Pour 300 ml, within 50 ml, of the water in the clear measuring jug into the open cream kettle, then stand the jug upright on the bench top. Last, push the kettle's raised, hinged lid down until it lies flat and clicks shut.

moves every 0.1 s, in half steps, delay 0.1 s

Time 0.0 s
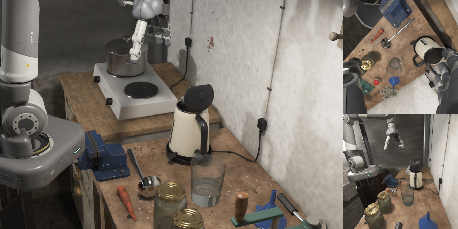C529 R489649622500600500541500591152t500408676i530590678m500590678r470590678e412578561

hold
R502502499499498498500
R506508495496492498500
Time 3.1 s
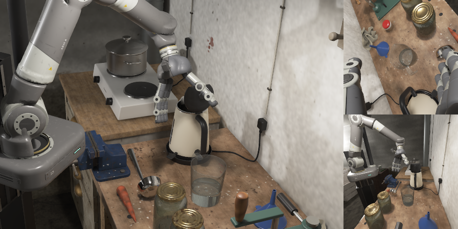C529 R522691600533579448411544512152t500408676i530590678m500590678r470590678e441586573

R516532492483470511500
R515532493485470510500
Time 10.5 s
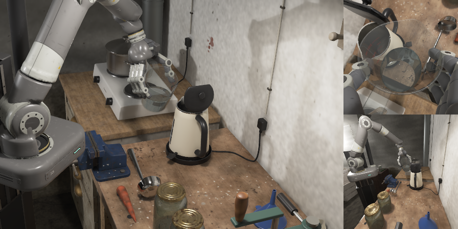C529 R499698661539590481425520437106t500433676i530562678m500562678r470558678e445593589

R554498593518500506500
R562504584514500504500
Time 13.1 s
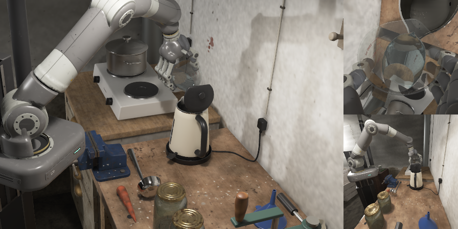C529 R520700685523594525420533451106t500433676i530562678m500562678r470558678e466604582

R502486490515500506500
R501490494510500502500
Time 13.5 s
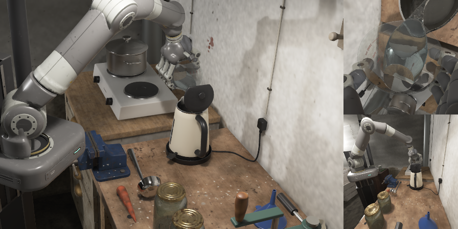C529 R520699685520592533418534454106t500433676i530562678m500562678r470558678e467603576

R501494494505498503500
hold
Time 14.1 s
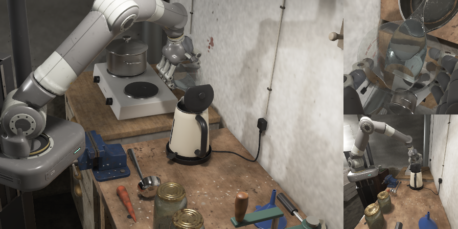C529 R521698684518591537418535455106t500433676i530562678m500562678r470558678e468603573

R499494496505500503500
R500494497504500502500
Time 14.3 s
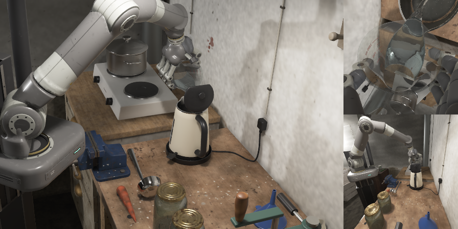C529 R521697683517590539418535455106t500433676i530562678m500562678r470558678e468603572

R500494497506500501500
R499494496507500502500
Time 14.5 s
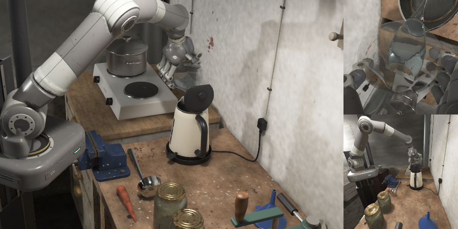C529 R521697683517590540418535456106t500433676i530562678m500562678r470558678e468603571

R501494494
R501494494504500502500
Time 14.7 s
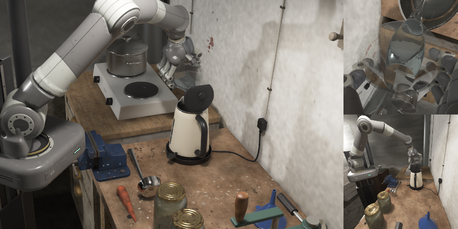C529 R521697683516589542417535457106t500433676i530562678m500562678r470558678e469603570

R500494497505500503500
R500494497507500502500
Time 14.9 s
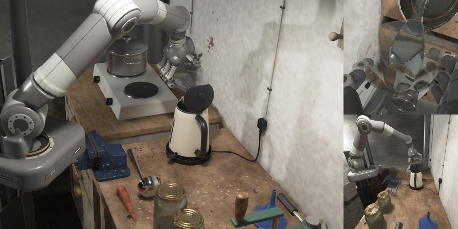C529 R521696683515589544417535457106t500433676i530562678m500562678r470558678e469603568

R502494496507500502500
R501494494
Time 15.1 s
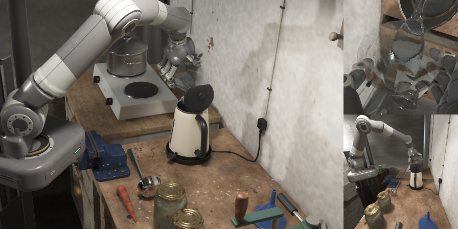C529 R521696682515588546417536458106t500433676i530562678m500562678r470558678e470604567

R501494494506500501500
R499494496507500502500
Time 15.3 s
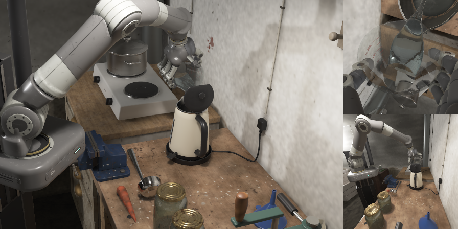C529 R521696682514587546416536458106t500433676i530562678m500562678r470558678e470604566

R501494494507500502500
R502496493505500503500
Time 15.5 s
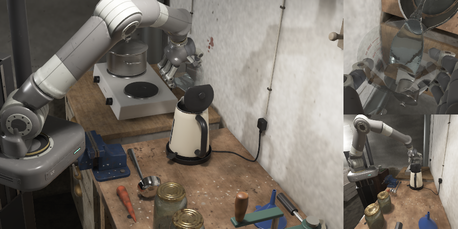C529 R521695682514586549416536459106t500433676i530562678m500562678r470558678e470604564

R500496497505500503500
R502494496507500502500
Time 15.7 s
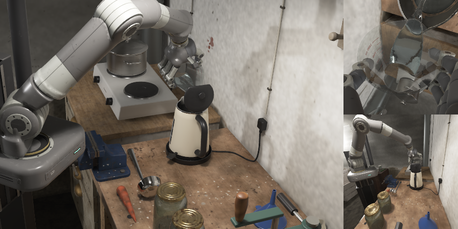C529 R522695681513585551416536460106t500433676i530562678m500562678r470558678e471604562

R501494494507500502500
R501496494507500502500
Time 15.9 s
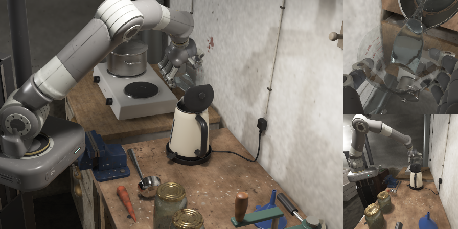C529 R522694681512584553415536461106t500433676i530562678m500562678r470558678e472605560

R499498498503500500500
R497502503496500498500
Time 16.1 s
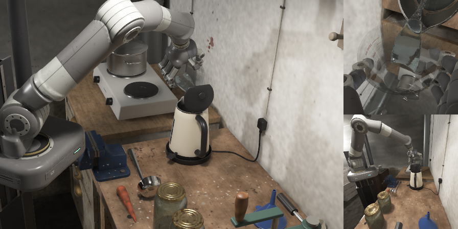C529 R522694681512583554415537462106t500433676i530562678m500562678r470558678e472605559

R496506508486500496500
R495508512481500493500
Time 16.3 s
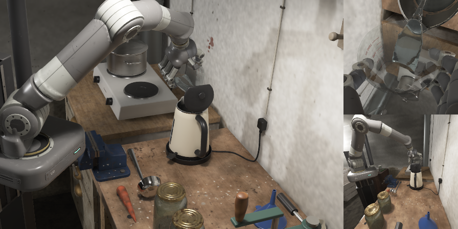C529 R521695681513586550416536460106t500433676i530562678m500562678r470558678e471604563

R494512515477500491500
R493514516474500491500
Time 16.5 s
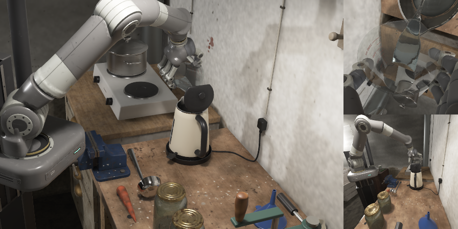C529 R521697682515588544417536458106t500433676i530562678m500562678r470558678e470604566

R493514516473500489500
R494516515473500489500
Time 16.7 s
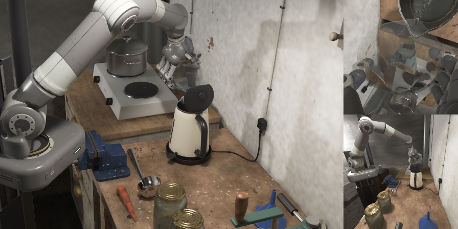C529 R520699684519593533419534453106t500433676i530562678m500562678r470558678e467604577

R493510514473500489500
R495504512471500487500
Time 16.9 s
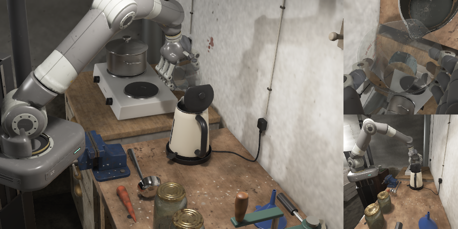C529 R520701686523595523420532449106t500433676i530562678m500562678r470558678e466605584

R495500512471500487500
R495500509473502489500
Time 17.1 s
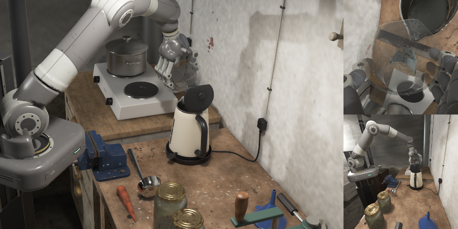C529 R519701687527595512422530446106t500433676i530562678m500562678r470558678e464606591

R496502508473502489500
R498500507473500489500
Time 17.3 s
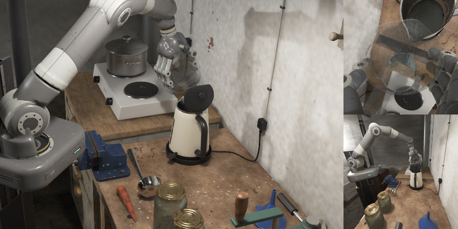C529 R519701688531595502422527443106t500433676i530562678m500562678r470558678e462609598

R497500505477500491500
R497500503485500494500
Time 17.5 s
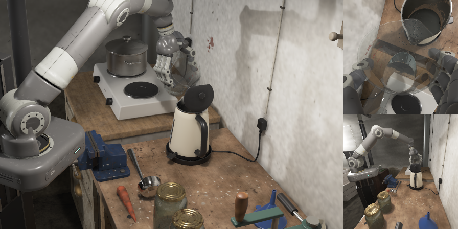C529 R519701688534594494423524441106t500433676i530562678m500562678r470558678e460611604

R497500500492500496500
hold
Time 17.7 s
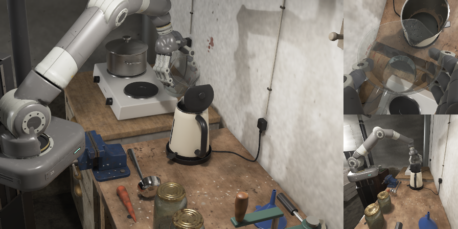C529 R519702688535593491424523440106t500433676i530562678m500562678r470558678e459612605

hold
hold
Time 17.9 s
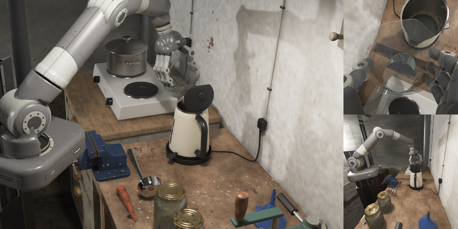C529 R519701688536593490424523440106t500433676i530562678m500562678r470558678e459613606

hold
hold
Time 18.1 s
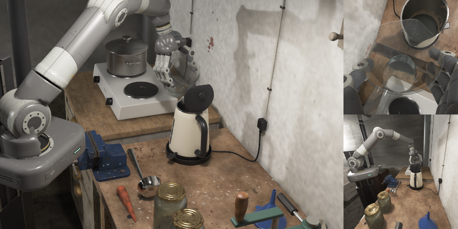C529 R519702688536593490424523440106t500433676i530562678m500562678r470558678e459613606

hold
hold
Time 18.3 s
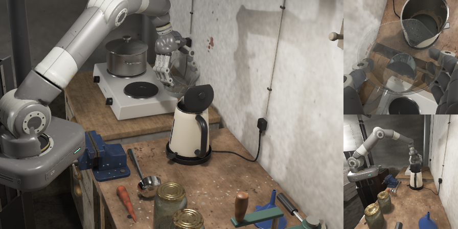C529 R519701688536593490424523440106t500433676i530562678m500562678r470558678e459612606

hold
hold
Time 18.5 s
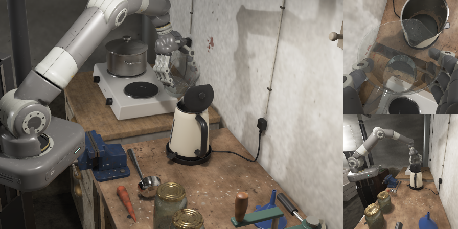C529 R519701688536593490424523440106t500433676i530562678m500562678r470558678e459612606

hold
hold
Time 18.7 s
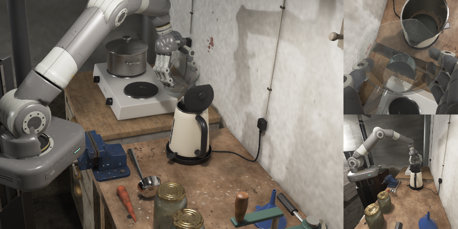C529 R519701688536593490424523440106t500433676i530562678m500562678r470558678e459612606

hold
hold
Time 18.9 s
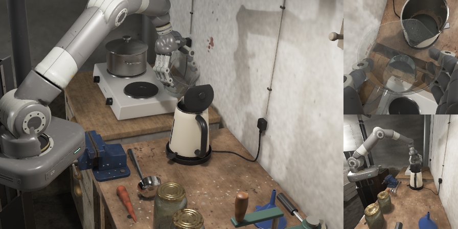C529 R519701688536593490424523440106t500433676i530562678m500562678r470558678e459612606

hold
hold
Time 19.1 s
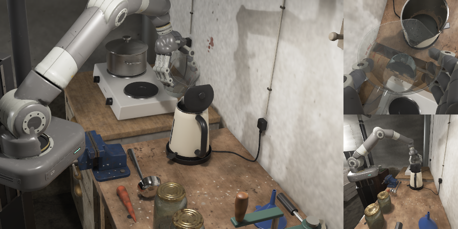C529 R519701688536593490424523440106t500433676i530562678m500562678r470558678e459612606

hold
hold
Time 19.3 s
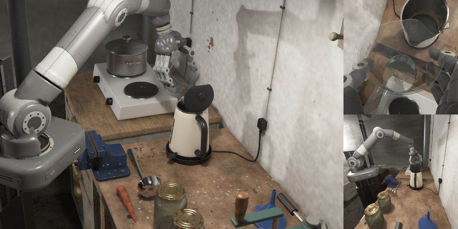C529 R519701688536593490424523440106t500433676i530562678m500562678r470558678e459612606

hold
hold
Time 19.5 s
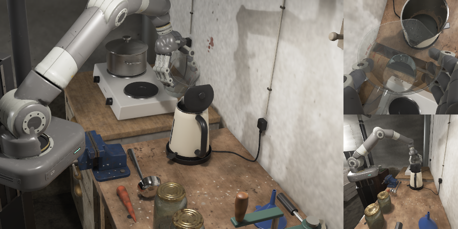C529 R519701688536593490424523440106t500433676i530562678m500562678r470558678e459612606

R491494492
R479490481
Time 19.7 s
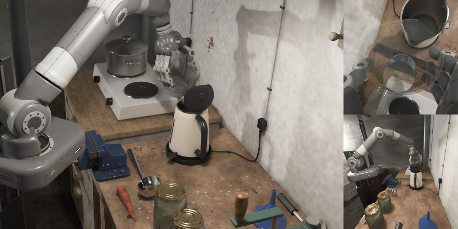C529 R518701688536593490424523440106t500433676i530562678m500562678r470558678e459612605

R464486470
R453486456497500500500
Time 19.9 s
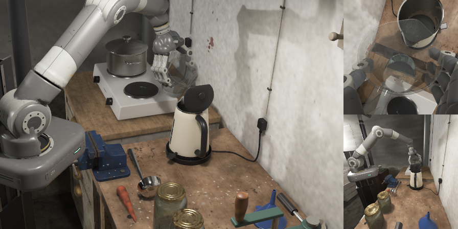C529 R515700685536593490424523440106t500433676i530562678m500562678r470558678e457608602

R442486439493500498500
R436486426490500498500
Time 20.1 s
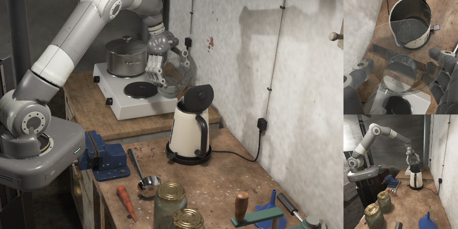C529 R508699678537592488424523439106t500433676i530562678m500562678r470558678e453602598

R437490415487500497500
R443496407483500496500
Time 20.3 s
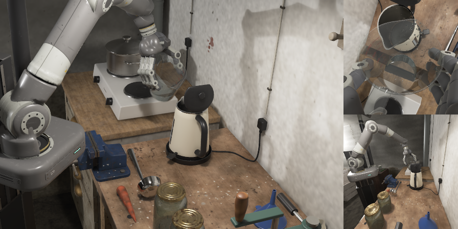C529 R501698669539591485425521438106t500433676i530562678m500562678r470558678e448596592

R455504402481500495500
R466510400476498494500
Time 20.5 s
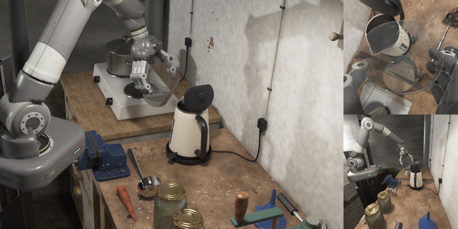C529 R496698658541589479426519436106t500433676i530562678m500562678r470558678e443592588

R479516397475500492500
R491522396474500491500
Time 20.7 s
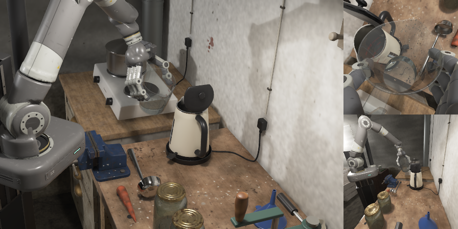C529 R494699649543586473427517434106t500433676i530562678m500562678r470558678e441590587

R505526397471498490500
R520530400471498490500
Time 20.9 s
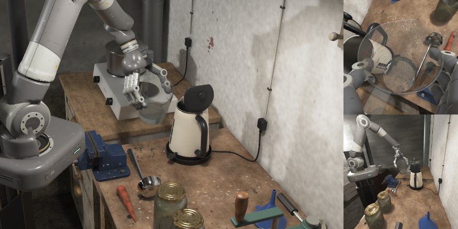C529 R495703635548580464428512432106t500433676i530562678m500562678r470558678e438588584

R534534404474500491500
R544536409474500491500
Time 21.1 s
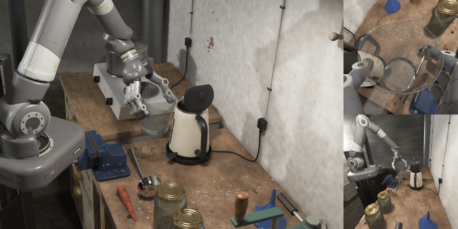C529 R498706624551574456429508430106t500433676i530562678m500562678r470558678e439589585

R553538417477500491500
R562540422480498491500
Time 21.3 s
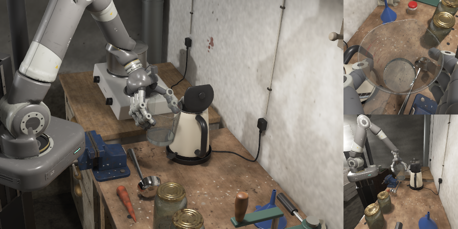C529 R504711614554568450429504430106t500433676i530562678m500562678r470558678e442591586

R570544428484498493500
R573548434488498495500
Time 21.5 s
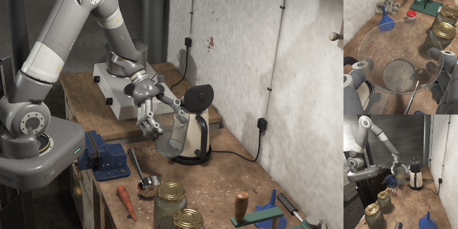C529 R512715606556563446430502429106t500433676i530562678m500562678r470558678e447594588

R576550442492498496500
R579554447495498497500
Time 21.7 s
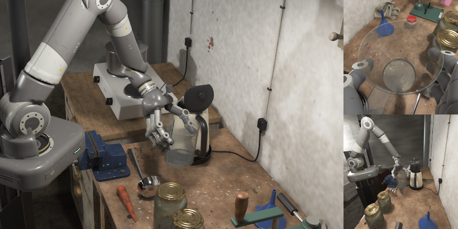C529 R520721599557561444430500428106t500433676i530562678m500562678r470558678e453598589

R578562456
R573570463
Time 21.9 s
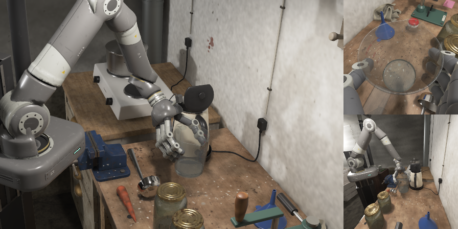C529 R529728594557560444430500428106t500433676i530562678m500562678r470558678e460603590

R562574474e565558509
R547572482499498498500e557560512
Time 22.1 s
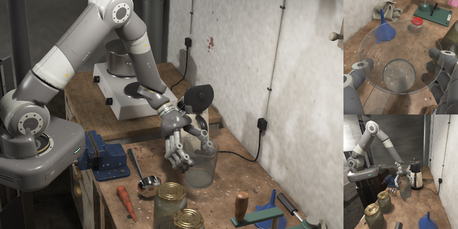C529 R535734592557560444430500428106t500433676i530562678m500562678r470558678e463606590

R528562490
R515550496
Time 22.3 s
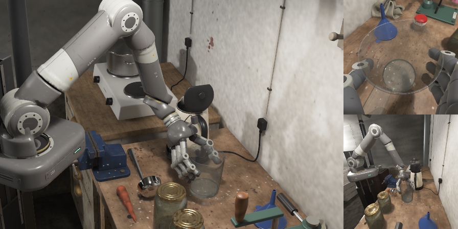C529 R539742590558559444430499428106t500433676i530562678m500562678r470558678e469612592

R507534499502500499500
R503522500
